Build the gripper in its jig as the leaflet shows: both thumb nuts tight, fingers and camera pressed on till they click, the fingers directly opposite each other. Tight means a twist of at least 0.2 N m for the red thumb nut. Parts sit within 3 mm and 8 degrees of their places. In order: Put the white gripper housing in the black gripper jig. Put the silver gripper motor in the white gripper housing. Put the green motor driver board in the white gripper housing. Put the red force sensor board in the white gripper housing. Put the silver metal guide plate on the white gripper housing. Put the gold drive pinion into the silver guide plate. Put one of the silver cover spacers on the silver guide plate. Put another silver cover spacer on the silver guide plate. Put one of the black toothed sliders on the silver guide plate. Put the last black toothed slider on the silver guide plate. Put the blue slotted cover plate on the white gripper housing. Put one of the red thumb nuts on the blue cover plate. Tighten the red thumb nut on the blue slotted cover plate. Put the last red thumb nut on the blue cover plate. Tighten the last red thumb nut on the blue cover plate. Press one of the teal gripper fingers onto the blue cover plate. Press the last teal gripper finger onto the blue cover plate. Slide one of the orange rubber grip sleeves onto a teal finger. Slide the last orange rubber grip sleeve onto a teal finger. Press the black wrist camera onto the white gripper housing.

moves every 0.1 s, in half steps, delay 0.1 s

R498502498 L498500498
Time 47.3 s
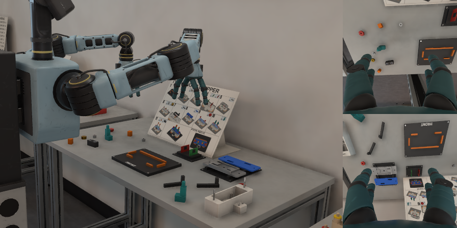C514 R521585630500600500436500577111t519434631i519566631m481566631r481434631e506543555 L455594696500600500564500423112t519566631i519434631m481434631r481566631e379550689

R498496498 L498496498
R498484498e498482504 L498484498e504482498
R498464498e498464504 L498464498e504464498
R498446496e498448504 L498446498e506446498
R498434496e498440506 L498434496e506440498
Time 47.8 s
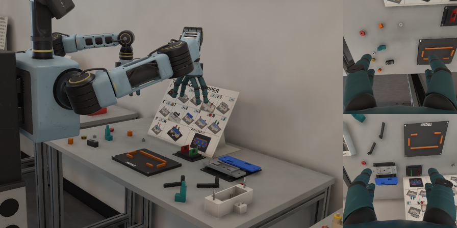C514 R521582630500600500436500577111t519434631i519566631m481566631r481434631e506538555 L455590696500600500564500423112t519566631i519434631m481434631r481566631e379546688

R498434496e498438506 L498434496e506438498
R498436498e498438506 L500436498e506438498
R498440498e498440506 L500440498e506438498
R498444498e498442504 L498444498e504440498
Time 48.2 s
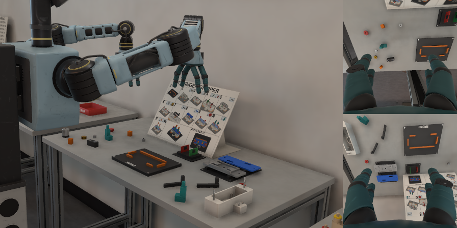C514 R521572630500600500436500577111t519434631i519566631m481566631r481434631e506531555 L455581696500600500564500423112t519566631i519434631m481434631r481566631e380538688

R498456498e500448502 L498454498e502446500
R498472496e502464502 Le502462500
Re502482504
hold
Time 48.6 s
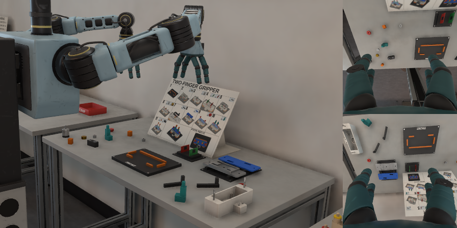C514 R521565630500600500436500577111t519434631i519566631m481566631r481434631e506523555 L455573696500600500564500423112t519566631i519434631m481434631r481566631e379530688

R500500498
hold
hold
hold
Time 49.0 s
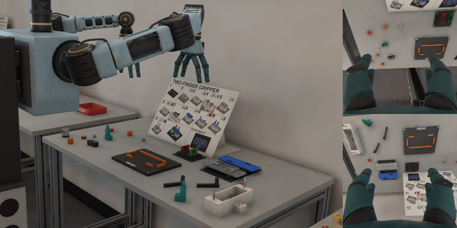C514 R522564630500600500436500577111t519434631i519566631m481566631r481434631e506522555 L455573696500600500564500423112t519566631i519434631m481434631r481566631e379529689

B503498501
B511493502
B522485504
B533478506
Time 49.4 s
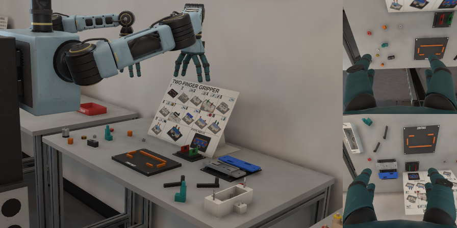C514 R524563631501600500435500576111t519434631i519566631m481566631r481434631e511522557 L458572697501600500565499424112t519566631i519434631m481434631r481566631e384529689

B542473508
B547470508
B547470509
B543472508
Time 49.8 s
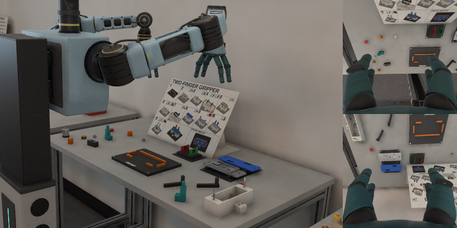C514 R544565636500600500434500575111t519434631i519566631m481566631r481434631e527522561 L477573701500600500566500425112t519566631i519434631m481434631r481566631e398529691

B536477507
B527483505
B515490503
hold
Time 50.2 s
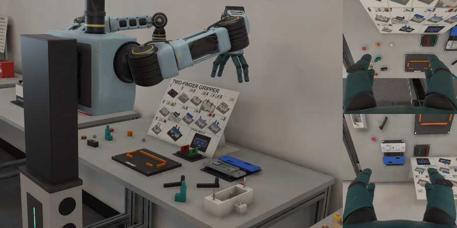C514 R559564641500600500432500574111t519434631i519566631m481566631r481434631e545522565 L490573704500600500568500426112t519566631i519434631m481434631r481566631e412529693

hold
hold
hold
hold
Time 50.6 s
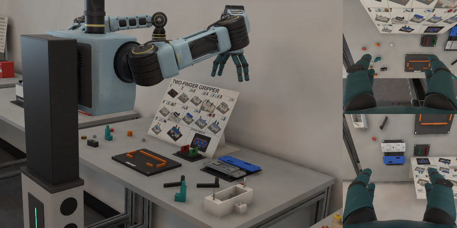C514 R558564641500600500432500574111t519434631i519566631m481566631r481434631e547522565 L489572704500600500568500426112t519566631i519434631m481434631r481566631e414529693

hold
hold
hold
hold
